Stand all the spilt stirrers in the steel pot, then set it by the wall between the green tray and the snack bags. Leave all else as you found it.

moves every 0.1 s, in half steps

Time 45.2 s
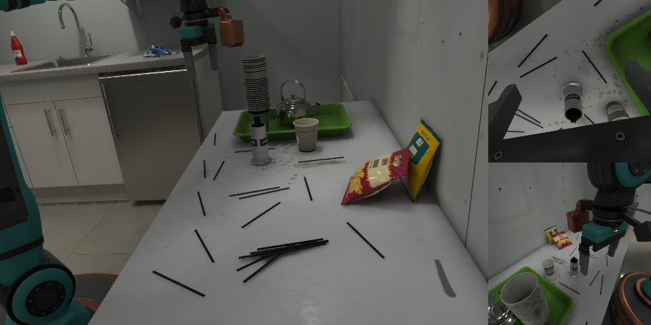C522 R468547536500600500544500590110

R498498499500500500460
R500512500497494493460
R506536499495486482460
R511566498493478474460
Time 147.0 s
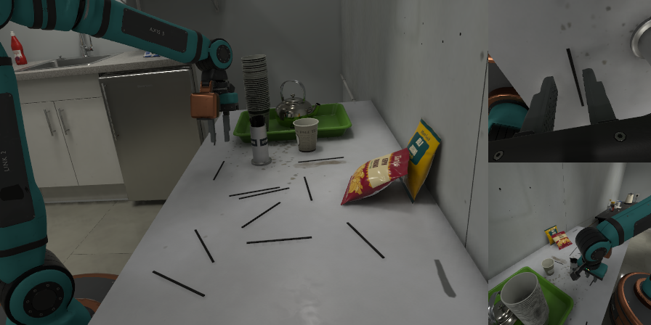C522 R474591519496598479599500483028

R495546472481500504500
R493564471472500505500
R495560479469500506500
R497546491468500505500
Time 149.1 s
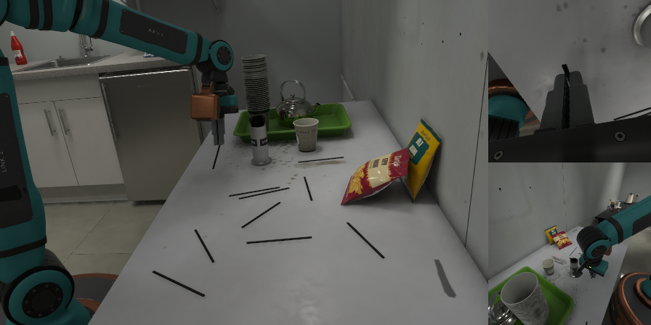C522 R474589514495598480599502485003

R510408499545496494500
R514410497545498494500
R517414497544498496500
R517414497547498495500
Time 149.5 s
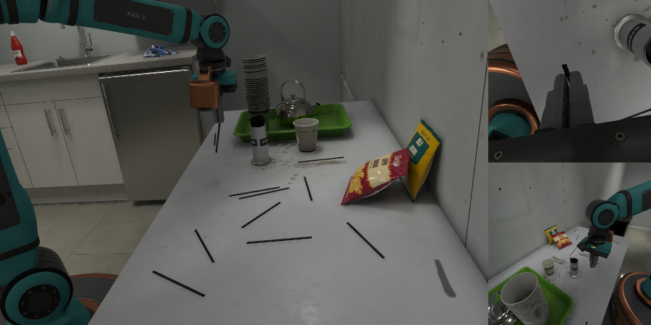C522 R477573513498600508599503488003

R518420498547496495500
R521424497545496494500
R524430497544496496500
R527434496544498496500
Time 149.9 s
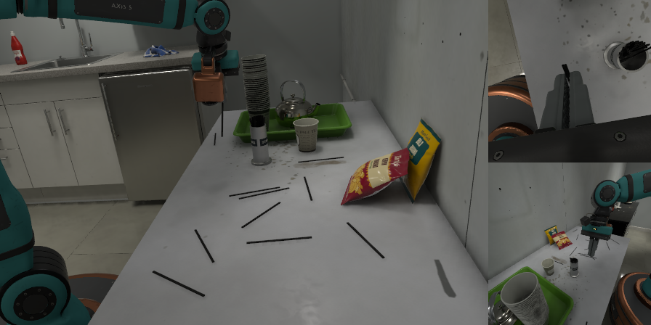C522 R481560513500594535600503491003

R529442496545498494500
R531450494545498494500
R530462491545498494500
R528474487542498495500
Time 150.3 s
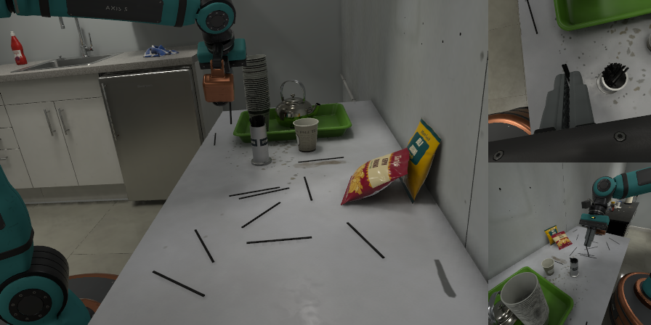C522 R487551512502580560600502493003

R517484490529498496500
hold
R498496499504500501500
hold
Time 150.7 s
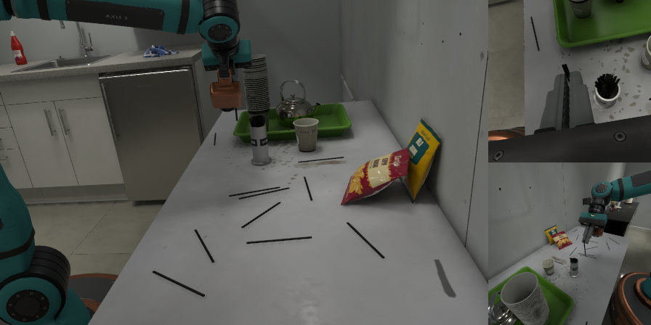C522 R489549511503571570600501494003

hold
R520506499516498498500
R541512496531498497500
R553516492544498496500
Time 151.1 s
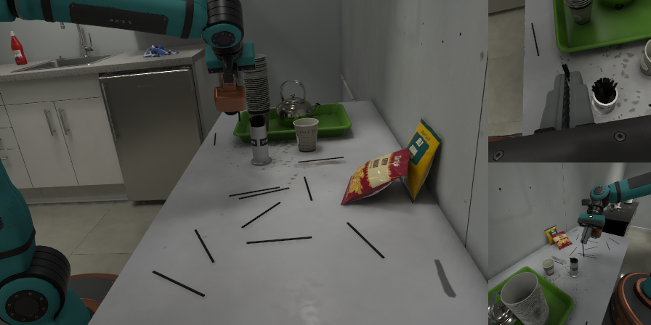C522 R492550511502565576600502495003

R548512489542498495500
R529512493529498496500
R515518496
R502534501
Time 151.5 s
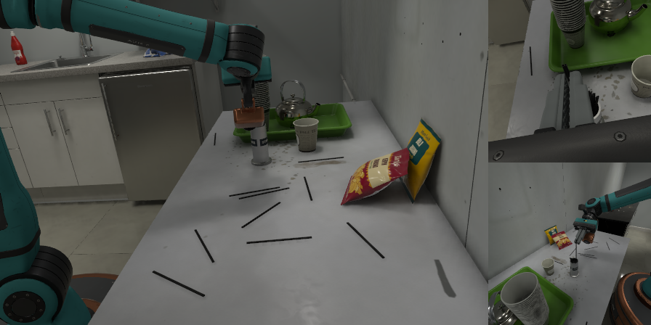C522 R499553510503549587600500497003

R500550500
R498564499
R498568499
R496562499
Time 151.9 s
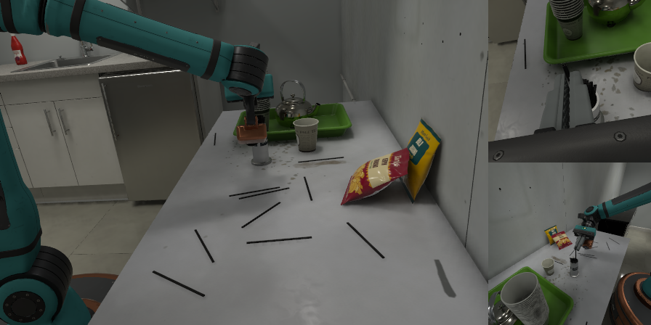C522 R500564510503548587600500497003

R496550499500500500517
R498530499
R498512499
hold
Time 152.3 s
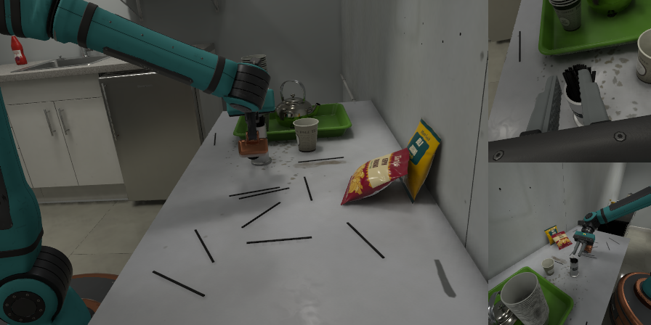C522 R500571510503548588600500497020

hold
hold
R488488518484500499508
R478484540468500500500
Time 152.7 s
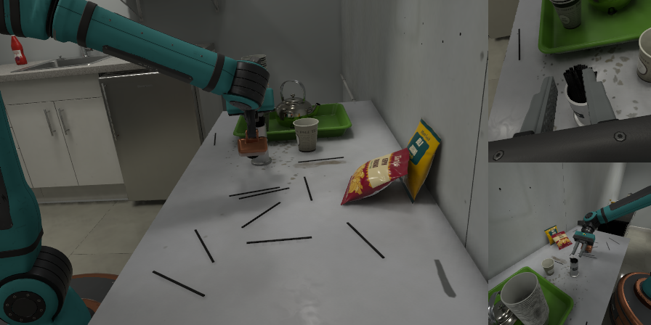C522 R499571512502553585600500497028

R464486572457498500500
R456500591455498499500
R451510602455498499500
R450514604455498499500
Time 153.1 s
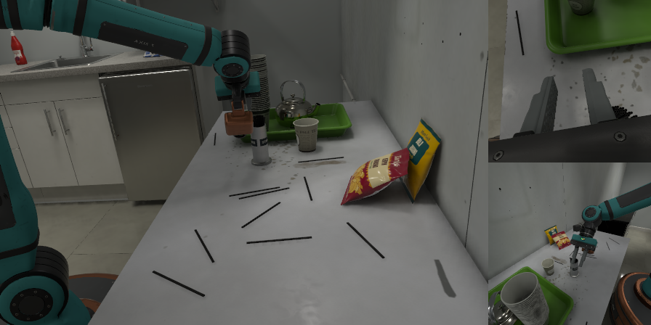C522 R492571526502572569600499498028

R450518604455498499500
R450522604457498500500
R450524604457498500500
R450526604456498502500
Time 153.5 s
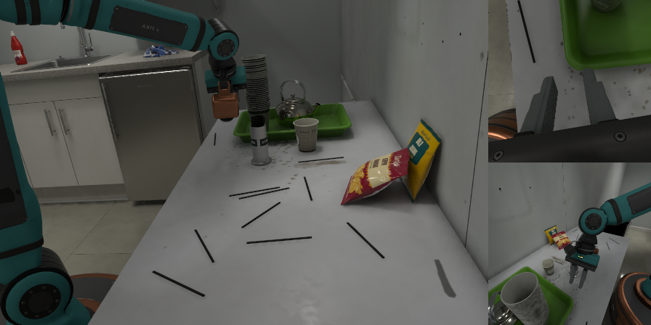C522 R482575547501590543600499500028

R450526604456498502500
R450528604456498502500
R449530601457498500500
R449534601457498500500
